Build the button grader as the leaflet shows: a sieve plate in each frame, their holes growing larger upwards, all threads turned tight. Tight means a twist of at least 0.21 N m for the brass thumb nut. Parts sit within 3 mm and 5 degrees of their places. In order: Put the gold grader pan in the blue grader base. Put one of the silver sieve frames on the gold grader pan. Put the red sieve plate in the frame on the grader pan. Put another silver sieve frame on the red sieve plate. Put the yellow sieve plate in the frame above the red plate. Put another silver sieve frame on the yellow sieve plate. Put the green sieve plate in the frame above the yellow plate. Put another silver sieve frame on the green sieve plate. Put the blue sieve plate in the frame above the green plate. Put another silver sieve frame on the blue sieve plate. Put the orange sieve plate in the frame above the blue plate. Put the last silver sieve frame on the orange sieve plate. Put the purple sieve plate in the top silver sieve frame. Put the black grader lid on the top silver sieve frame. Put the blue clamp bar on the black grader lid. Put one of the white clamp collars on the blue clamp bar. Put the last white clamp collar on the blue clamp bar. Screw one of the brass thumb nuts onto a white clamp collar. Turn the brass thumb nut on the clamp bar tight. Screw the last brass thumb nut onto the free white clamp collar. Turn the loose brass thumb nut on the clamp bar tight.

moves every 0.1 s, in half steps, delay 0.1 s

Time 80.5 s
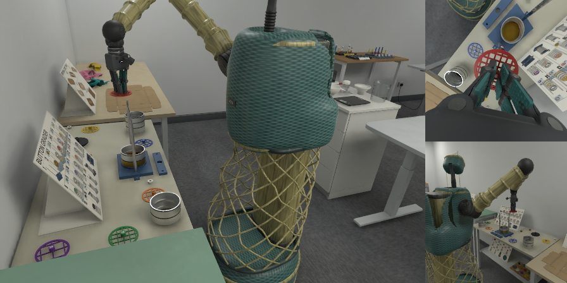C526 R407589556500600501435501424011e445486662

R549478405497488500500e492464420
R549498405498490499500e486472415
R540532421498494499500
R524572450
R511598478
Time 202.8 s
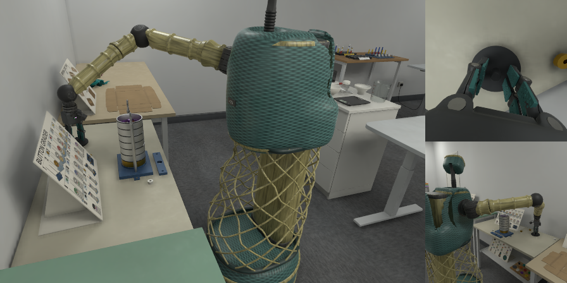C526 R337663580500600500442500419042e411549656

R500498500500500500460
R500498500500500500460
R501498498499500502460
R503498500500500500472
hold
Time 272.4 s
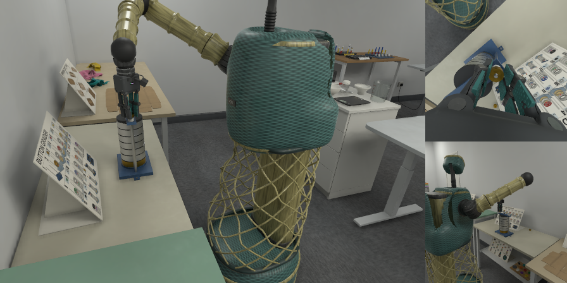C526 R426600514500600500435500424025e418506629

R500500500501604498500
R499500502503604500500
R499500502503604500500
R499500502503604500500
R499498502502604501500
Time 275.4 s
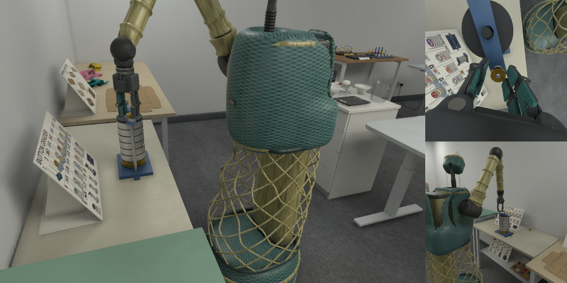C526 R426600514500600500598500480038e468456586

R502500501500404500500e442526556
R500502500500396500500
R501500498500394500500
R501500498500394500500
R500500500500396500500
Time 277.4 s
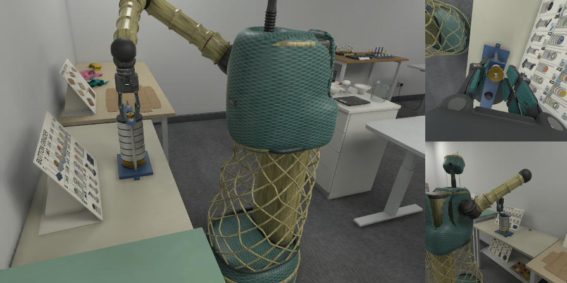C526 R426600514500600500408500462038e420502627

R501502498500394500500
R501500498500394500500
R500498500498418499500
R500500500498460499500
hold
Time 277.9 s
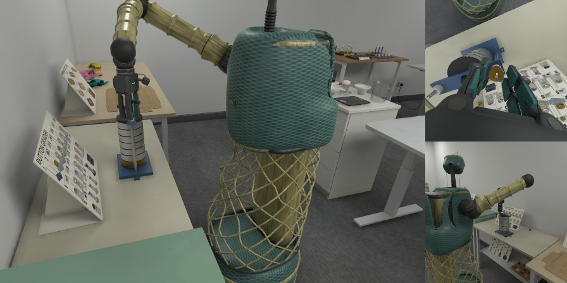C526 R426600514500600500478500403038e415512630

hold
hold
R501500498500500500462
hold
hold
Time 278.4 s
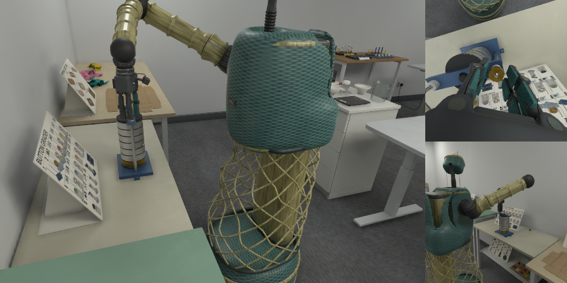C526 R426600514500600500479500402032e415512630

R500498500
hold
hold
R500498500502524501500
R500498500502566501500
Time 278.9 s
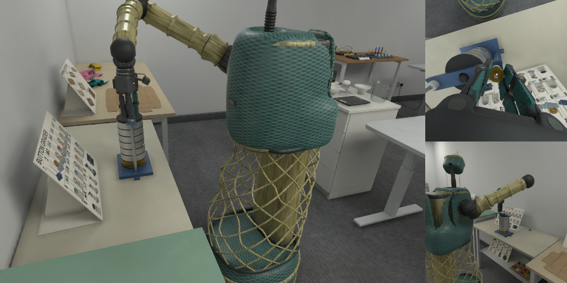C526 R426600514500600500477500403025e415512630

R500498500502596501500
R500498500502606501500
R500498500502606501500
R500498500503606500500
R500498500503606500500
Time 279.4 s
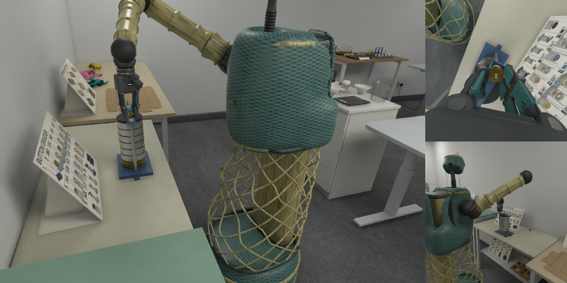C526 R426600514500600500406500465025e420502627

R499498502503606500500
R499498502500606500500
R499498502500606500500
R499498502503606500500
R497498500503606500500
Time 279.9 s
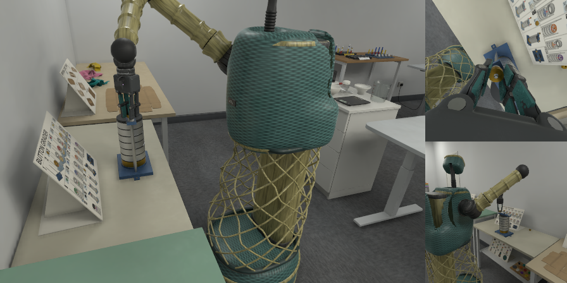C526 R427600514500600499413500550025e426492624

R499498502503606500500
R499498502502606501500
R497498503502606501500
R497498500502606501500
R497498500503604500500
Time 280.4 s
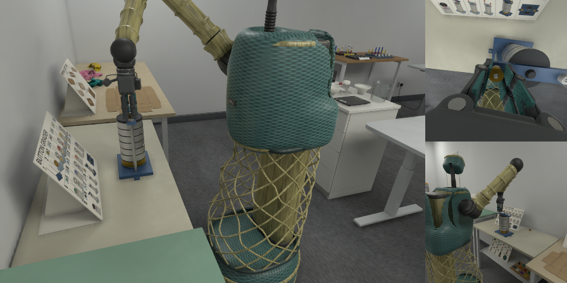C526 R427601514501600499494501600025e435479616

R497496500503606500500
R497496500504606501500
R497496500504606501500
R496496502503606503500
R496496502502606501500
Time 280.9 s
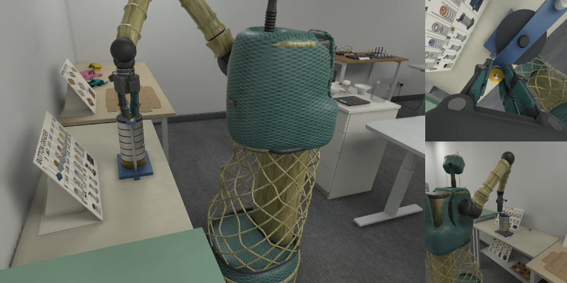C526 R427601514501600499579500561025e449466604

R496496502502584501500
R496496502502544501500
hold
hold
R496496502502502501523
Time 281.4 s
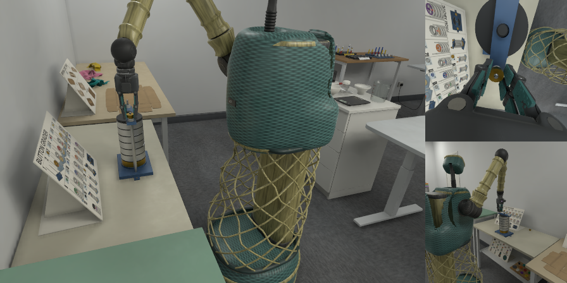C526 R427601514500600500598500519025e459459594

hold
R496498502500502500500
R501500498
Re508496491
R501500498
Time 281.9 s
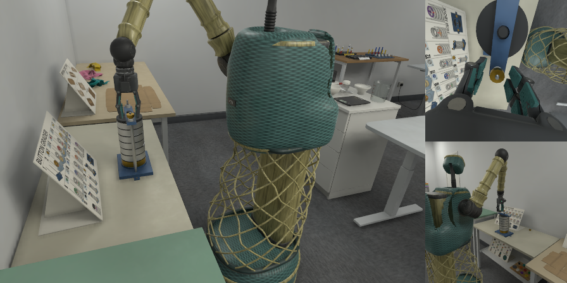C526 R426600514500600500598500518048e460459594

hold
hold
hold
hold
R501482498500474500500
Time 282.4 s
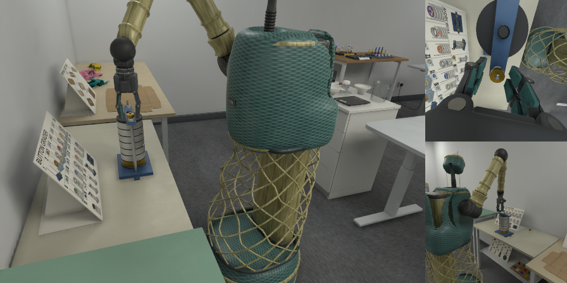C526 R426600514500600500598500518048e461459593

R501464498500446500500e462520567
R495460503500432500500e441536589
R485466508500430500500e443540580
R464474511500430500500e449544569
R438484518500432500500e444552566
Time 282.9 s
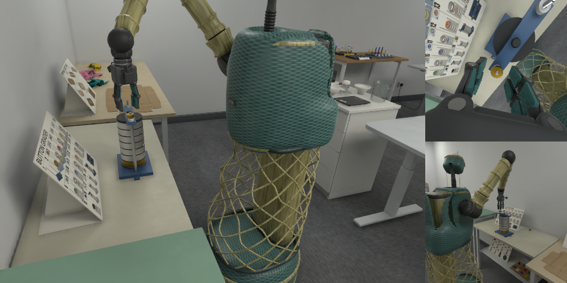C526 R423591516500600500572500569048e448467612

R417496527500428500500e437562565
R406510533500422500500e433570561
R409518530500416500500e436574554
R417518527500414500500e444572547
R424516525499412502500e454568542
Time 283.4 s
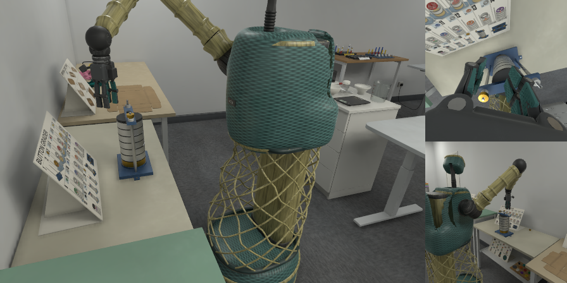C526 R399593523501600500507500600048e432486628

R430514524499412502500
R431514523500412500500
R432514521500412500500
R432516521499414502500
R431514523499414502500
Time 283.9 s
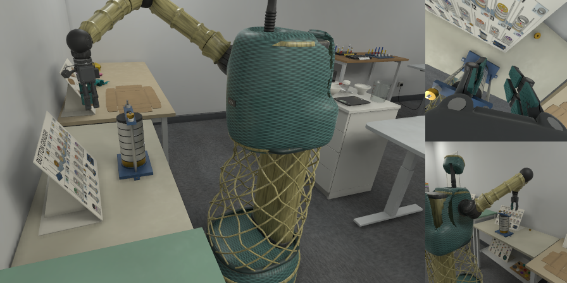C526 R382596529501600500438500579048e423499635

R432514524499412502500
R431518523499412502500
R428522523499412502500
R425524523499412502500
R421532528500414503500
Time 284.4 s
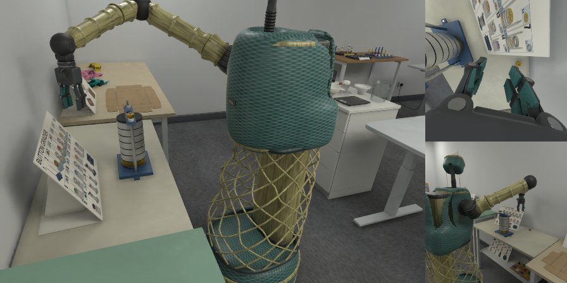C526 R360602536501600500400501501048e415517640

R417540527500416503500
R416552528500430500500e479540482
R419562528500452500500e480536478
R428574523500472503500
R440584518
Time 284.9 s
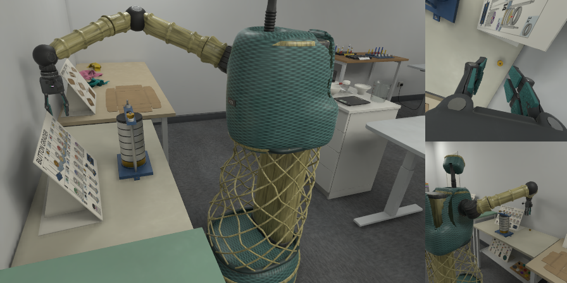C526 R339617544501600500414501449048e410529636

R457596513
R475602508
R490606502
R498604499
R501590498
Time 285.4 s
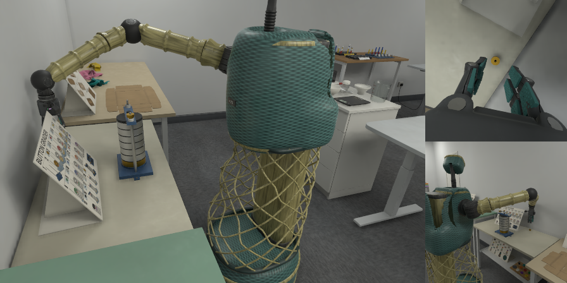C526 R332644546500600500414500449048e405543631

R503566500
R503538500
hold
hold
R501498498
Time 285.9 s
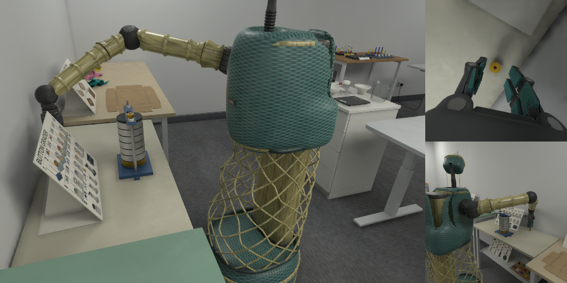C526 R332654546500600500414500449048e404547629

hold
R500502500
R502516501
R500530503
R500542503
R500542503
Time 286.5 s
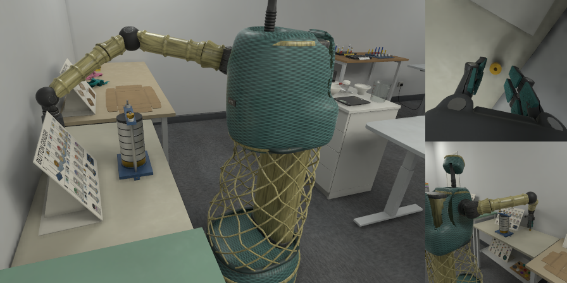C526 R332658546500600500414500449048e403550628

R503538503
R502524501
R501512498
hold
hold
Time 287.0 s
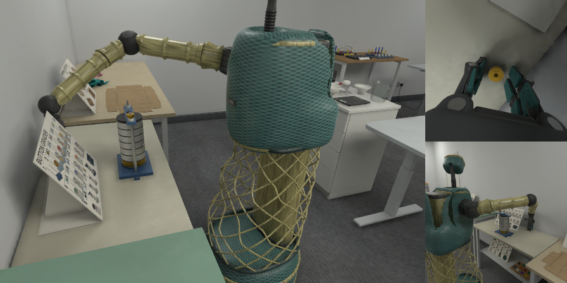C526 R332666547500600500414500449048e403554627

hold
hold
R500498500500500500460
R500498500500500500460
R500498500500500500460
R501500498500500500470
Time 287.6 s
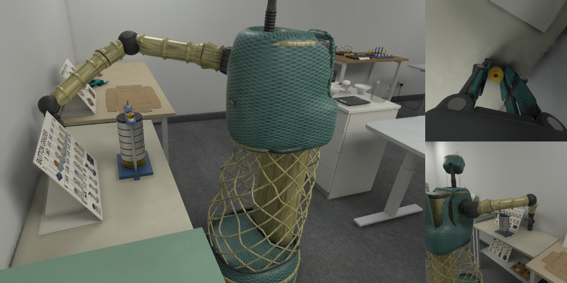C526 R332666547500600500414500449025e403554628

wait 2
R502498501
hold
R500490500
R501472498
R501450498
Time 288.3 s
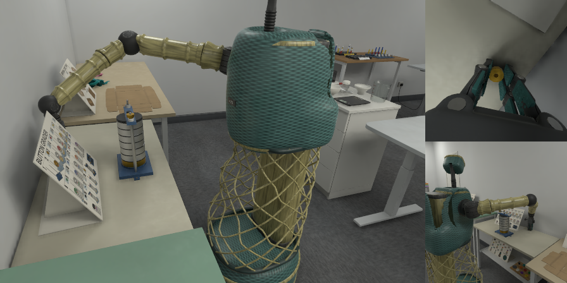C526 R332665547500600500414500449025e403552628

R501424498
R500402497
R500392497
R501392498
R500392500
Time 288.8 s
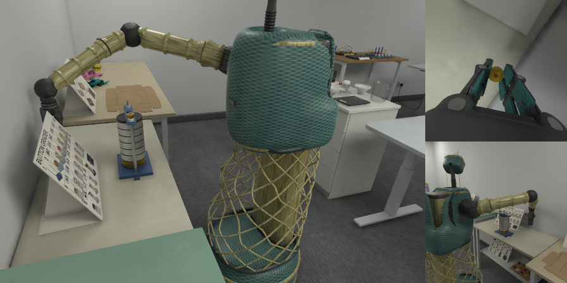C526 R332645547500600500414499449025e405543632

R506394500501498498500
R527402499501494498500
R551416499500486500500
R575434498500470500500
R591448501501452498500
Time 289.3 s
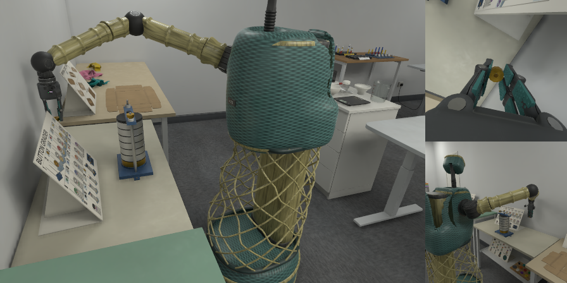C526 R339616547499600500418499442025e411529641

R599456500501436498500
R601458499500426497500
R601460499500420497500
R601460499500418497500
R599462500500414497500
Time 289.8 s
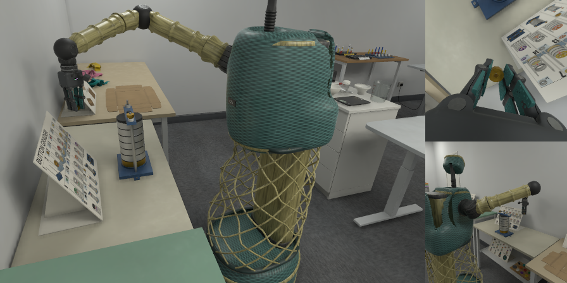C526 R365605547499600500469500405025e417524655

R599460500500414497500
R601460499500416497500
R601460499501420498500
R601460499501426498500
R599462497500432497500
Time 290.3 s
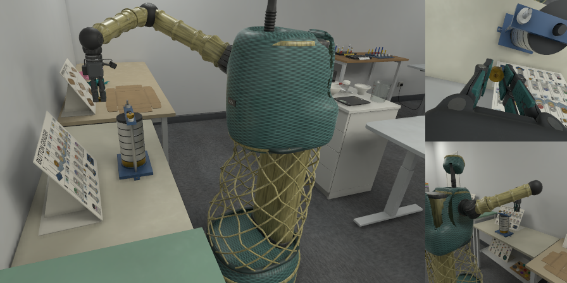C526 R392594548499600500542501409025e423522664

R591466498498442499500
R578474501500448497500
R555488500500446497500
R531502497501446498500
R513508498500466500500
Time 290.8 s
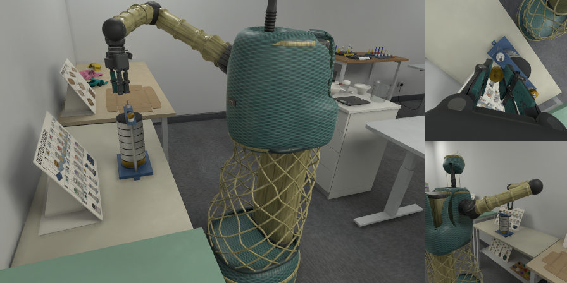C526 R410587548500600500579500439025e425521667

R504502498
hold
hold
hold
R502502501
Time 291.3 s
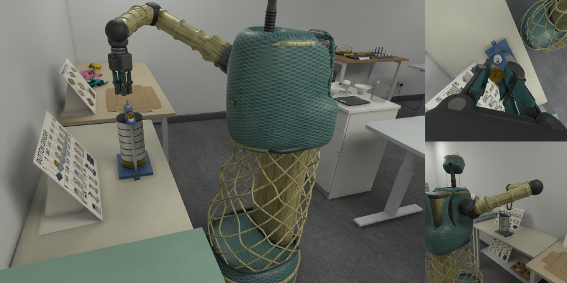C526 R412588548500600500588500452025e424522667

R507510511
R513520522
R511524518
R505522507
R501520498501500498500
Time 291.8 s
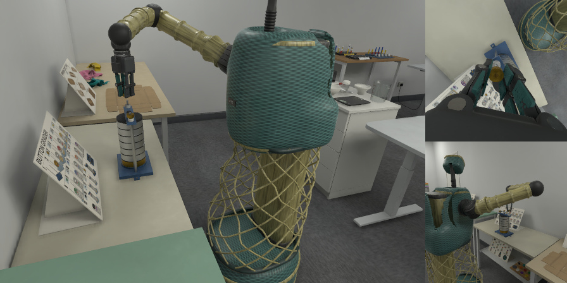C526 R414592551499600500588500452025e425524670

R501518498
hold
hold
hold
R501500498
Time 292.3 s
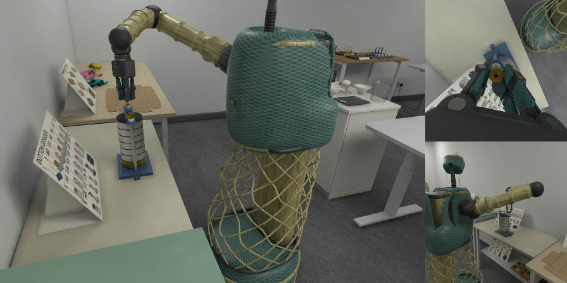C526 R414596551500600500588500452025e425525670

hold
hold
R500506500
R501514498
R501516498
R501512498
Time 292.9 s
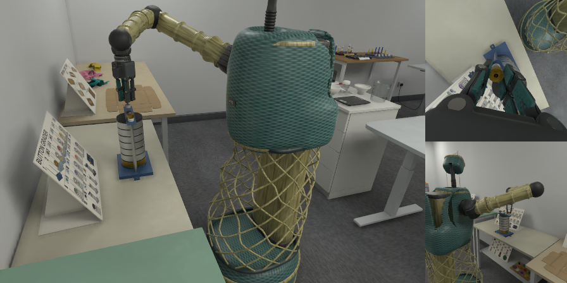C526 R414597551500600500588500452025e424526670

R500506500
hold
hold
R501500498500542500500
R501500498500586500500
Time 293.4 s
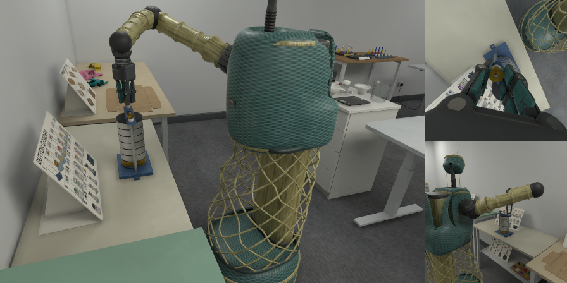C526 R414599551500600500586500449025e424526670

R501500498500604500500
R501500498500606500500
R501500498500606500500
R501500498503604500500e504486495
R501500498503604500500
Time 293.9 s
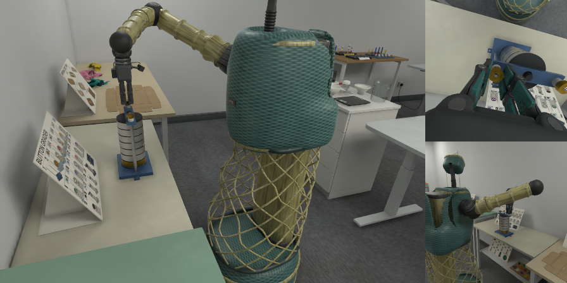C526 R414599551500600500507500400025e426521669

R501500498501606498500
R501500498501606498500
R501500498503606500500
R501500498503606500500
R501500498501606498500
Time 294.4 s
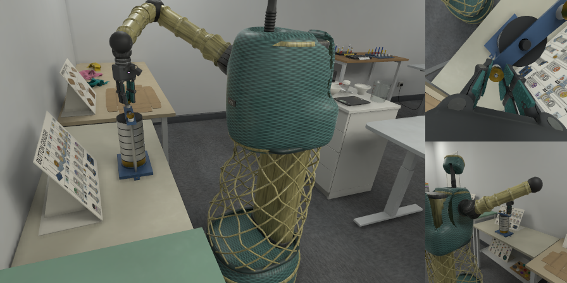C526 R414599551500600500428500431025e428516668

R500500500501604498500e506480492
R500500500501604498500
R500500500501606498500
R500500500501606498500
R501500498501606498500
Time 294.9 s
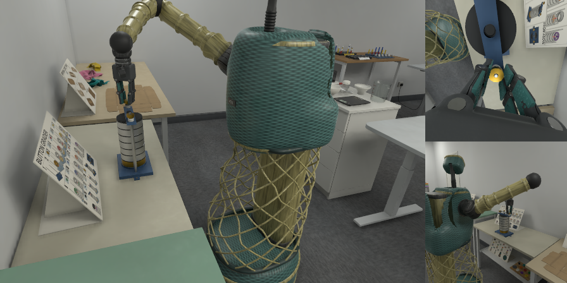C526 R414599551500600500402500521025e430510666

R500500500501606498500e510472488
R500500500501606498500
R500500500501608498500
R500500500501610498500
R500500500501612498500e517462480
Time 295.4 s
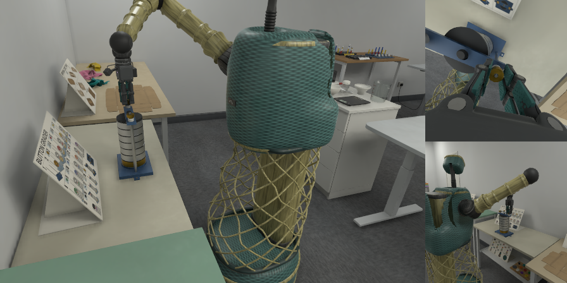C526 R414599551500600500463500593025e434501663

R500498500501610498500
R500498500503610500500
R500498500503610500500
R500498500503610500500e526452467
R500498500503612500500
